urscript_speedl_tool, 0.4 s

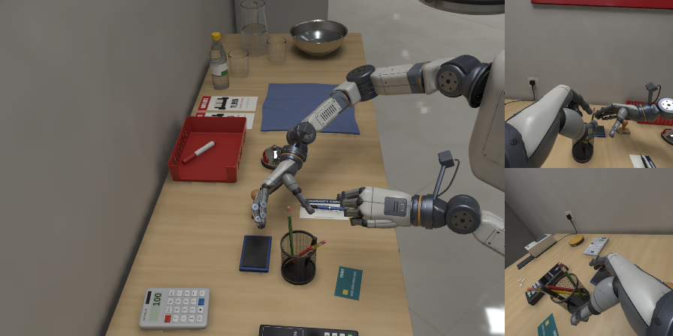R 37 777 785, 25 51 -82, -96 0 -29, 96, tips 15 -12 123, 21 106 124, 4 106 125, -12 107 121, -28 102 104. L 161 671 717, -52 58 63, 84 47 26, 5, tips 15 -32 123, 16 -62 125, 6 -43 73, -10 -40 65, -21 -39 59. Camera 888, -3 63 78, 100 5 0

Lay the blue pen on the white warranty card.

speedl(in_tool([0.000, 0.000, 0.000, 0.00, 0.00, 0.00]), a=5) # right
rq_move(0) # right
set_thumb([0.000, 0.000, 0.000]) # right
set_index([0.000, 0.000, 0.000]) # right
set_middle([0.000, 0.000, 0.000]) # right
set_ring([0.000, 0.000, 0.000]) # right
set_little([0.000, 0.000, 0.000]) # right
speedl(in_tool([-0.132, -0.095, 0.032, -0.71, -0.47, -0.32]), a=5) # left
rq_move(238) # left
set_thumb([-0.002, 0.007, 0.002]) # left
set_index([-0.002, -0.007, 0.002]) # left
set_middle([0.000, 0.000, 0.000]) # left
set_ring([0.000, 0.000, 0.000]) # left
set_little([-0.002, 0.001, 0.003]) # left
